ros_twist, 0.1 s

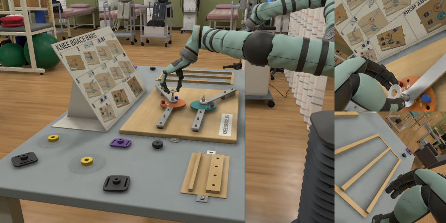R 493 -481 120, 0 0 -100, 100 0 0, 42, tips 13 12 105, 18 67 105, 3 67 105. L 704 25 78, 0 0 -100, -86 -50 0, 22, tips 12 -21 104, 20 -55 105, 5 -56 105. Base. Camera 482 1092 432, 21 -90 -37, -98 -22 -1

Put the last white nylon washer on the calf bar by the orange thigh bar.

right_twist: {linear: {x: 0.000, y: 0.000, z: 0.000}, angular: {x: 0.00, y: 0.00, z: 0.00}}
right_gripper: {position: 0.042}
right_thumb: {thumb_x: 0.000, thumb_y: 0.000, thumb_z: 0.000}
right_index: {index_x: 0.000, index_y: 0.000, index_z: 0.000}
right_middle: {middle_x: 0.000, middle_y: 0.000, middle_z: 0.000}
left_twist: {linear: {x: -0.004, y: 0.004, z: -0.053}, angular: {x: 0.00, y: 0.00, z: 0.00}}
left_gripper: {position: 0.006}
left_thumb: {thumb_x: 0.000, thumb_y: 0.000, thumb_z: 0.000}
left_index: {index_x: 0.000, index_y: 0.000, index_z: 0.000}
left_middle: {middle_x: 0.000, middle_y: 0.000, middle_z: 0.000}
cmd_vel: {linear: {x: 0.000, y: 0.000}, angular: {z: 0.00}}
